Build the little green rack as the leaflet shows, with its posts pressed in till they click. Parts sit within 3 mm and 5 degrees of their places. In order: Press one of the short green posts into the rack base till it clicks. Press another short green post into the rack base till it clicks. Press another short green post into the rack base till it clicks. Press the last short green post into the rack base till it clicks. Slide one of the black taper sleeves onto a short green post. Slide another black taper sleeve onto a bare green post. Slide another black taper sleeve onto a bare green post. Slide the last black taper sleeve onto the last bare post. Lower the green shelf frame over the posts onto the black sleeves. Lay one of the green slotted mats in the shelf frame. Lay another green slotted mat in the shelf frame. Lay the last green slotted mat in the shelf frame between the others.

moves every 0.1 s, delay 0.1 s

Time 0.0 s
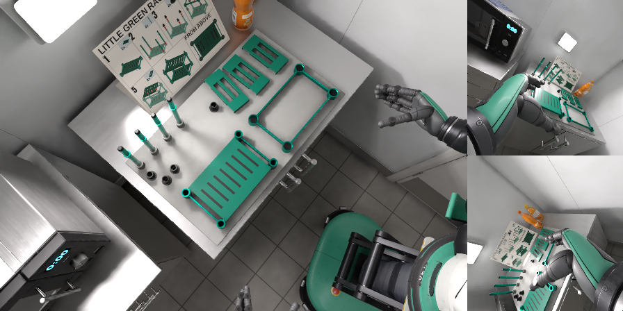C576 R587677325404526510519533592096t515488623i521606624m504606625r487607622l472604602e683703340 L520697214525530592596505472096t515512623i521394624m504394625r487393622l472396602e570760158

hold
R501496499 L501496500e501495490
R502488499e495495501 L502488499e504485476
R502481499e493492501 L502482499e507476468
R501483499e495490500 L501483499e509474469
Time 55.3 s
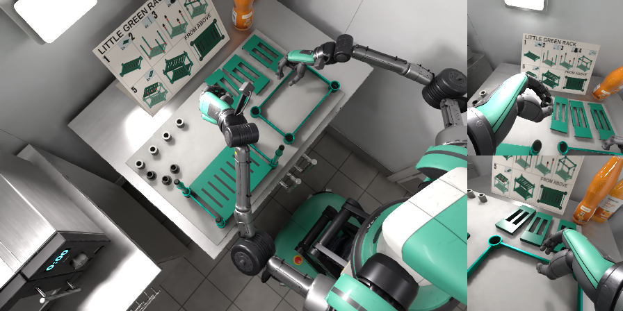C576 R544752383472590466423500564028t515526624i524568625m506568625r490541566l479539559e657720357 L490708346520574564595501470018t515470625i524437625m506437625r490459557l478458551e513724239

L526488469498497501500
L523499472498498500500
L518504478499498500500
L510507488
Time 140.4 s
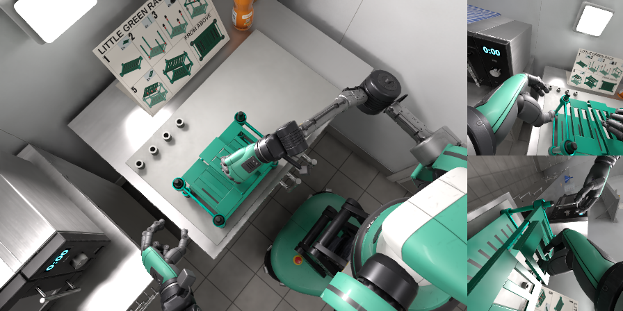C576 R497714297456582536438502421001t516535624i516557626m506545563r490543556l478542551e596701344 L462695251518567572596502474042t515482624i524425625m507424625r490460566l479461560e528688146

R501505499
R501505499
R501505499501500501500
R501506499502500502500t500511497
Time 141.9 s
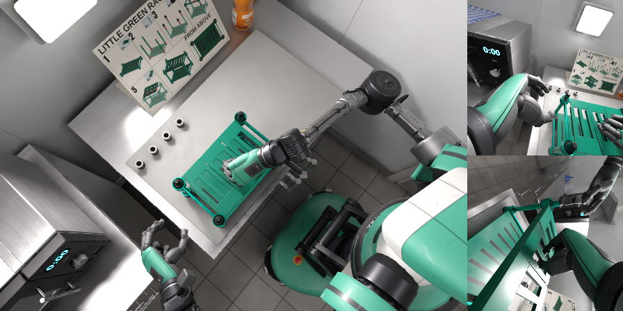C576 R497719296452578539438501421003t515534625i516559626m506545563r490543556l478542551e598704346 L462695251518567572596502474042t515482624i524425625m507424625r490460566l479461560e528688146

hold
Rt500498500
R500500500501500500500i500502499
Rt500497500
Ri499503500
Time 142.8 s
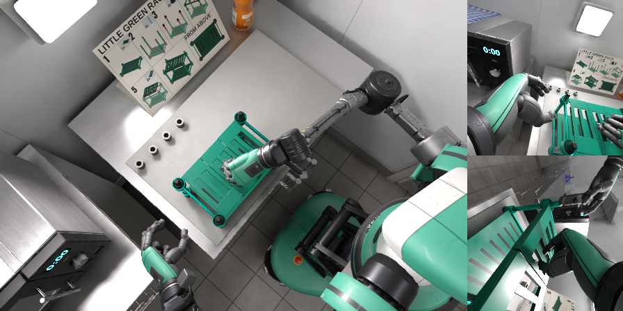C576 R497718296452578540438502421005t515532624i515561625m506544564r490542558l478541552e597703346 L462695251518567572596502474042t515482624i524425625m507424625r490460566l479461560e528688146

R500487500t501512497i502490497m500501498r500501498l500501499
R500485499t501508498m500500497r500500497l500500498
R501487499t499493502i499506502m500500504r500499503l500499503
R501493500m500500502r500500502l500500502
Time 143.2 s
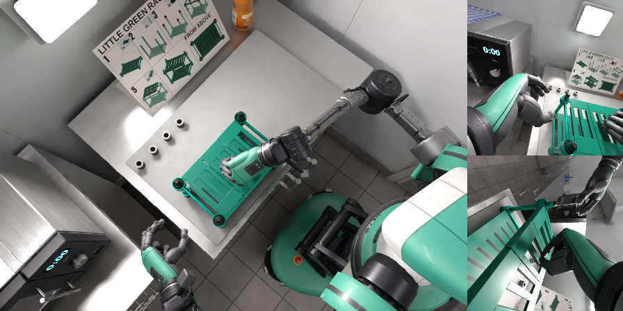C576 R497713296452578540438502421000t516541622i517554623m507544569r490541561l479540556e597701345 L462695251518567572596502474042t515482624i524425625m507424625r490460566l479461560e528688146

Rt499493502m500500502r500500502l500500502
Rm500500502r500500502l500500501
hold
R503499500 L503499499t500505500i500495500m500495500
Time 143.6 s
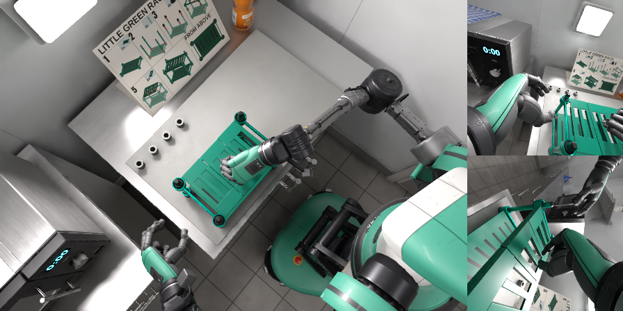C576 R497712296452578540438502421004t515533624i516560625m507544573r490540565l478539559e596700345 L462695251518567572596502474042t515482624i524425625m507424625r490460566l479461560e528688146

R508496499 L509497496t500509500i500491500m500491500
R519492499t500494500i499506500 L518493492
R533487498t500489500i499512500 L529487487
R544484497t500484500i499516500e524492516 L538484483
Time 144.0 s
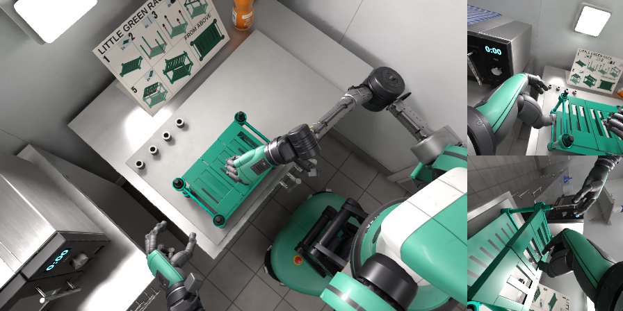C576 R502710296452578540438502421009t515530624i515564625m507544574r490540566l478539559e598700347 L467693249518567572597502474058t515489624i524416625m507416625r490460566l479461560e532684144

R551484496t500483500i500517500 L543483480
R553484497t500487500i500513500 L544483480
R553485497i500507500 L542484481
R553485496 L535487485
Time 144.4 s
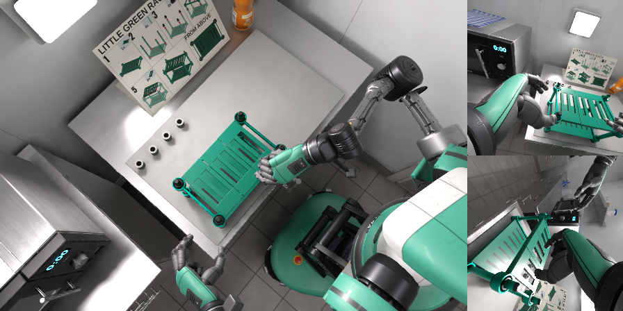C576 R524703295451578540438501421037t515511624i515583625m507544574r490540566l478539559e609697353 L485686241517567573597503475059t515490624i524416625m507416625r490460566l479461560e550678137

R553485496 L524491489
R552485497 L514494493
R549485497 L506497497
R542487497
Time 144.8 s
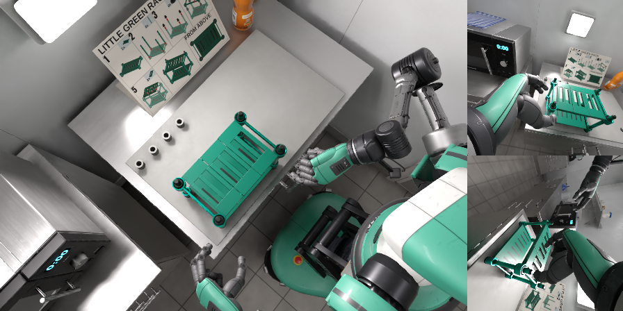C576 R546697294451578540438501421039t515510624i515584625m507544574r490540566l478539559e621695358 L494683237518567572597502474059t515490624i524416625m507416625r490460566l479461560e561680134

R530491498
R518495499
hold
R502499500
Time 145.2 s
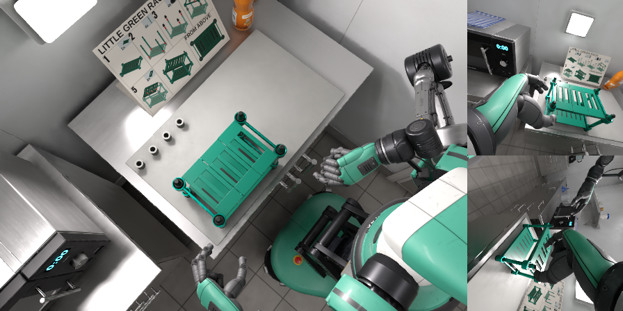C576 R557693293451578539438501421039t515510624i515584625m507544574r490540566l478539559e628693360 L494683237518567572596502474059t515490624i524416625m507416625r490460566l479461560e561680133

hold
hold
hold
hold
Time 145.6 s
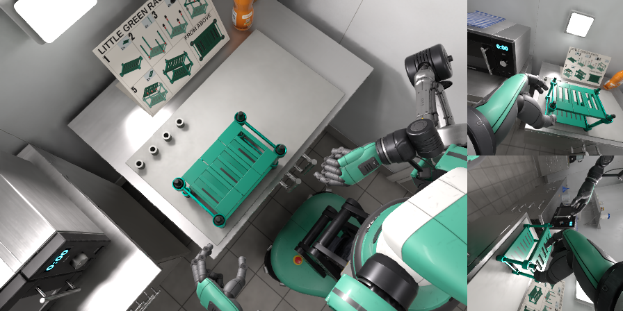C576 R557693293452578539438501421039t515510624i515584625m507544574r490540566l478539559e629693360 L494683237518567572596502474059t515490624i524416625m507416625r490460566l479461560e561680133

hold
hold
hold
hold
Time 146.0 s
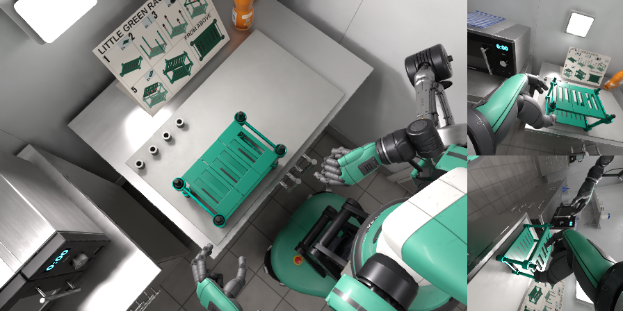C576 R557693293452578539438501421039t515510624i515584625m507544574r490540566l478539559e628693360 L494683237518567572596502474059t515490624i524416625m507416625r490460566l479461560e561680134

done
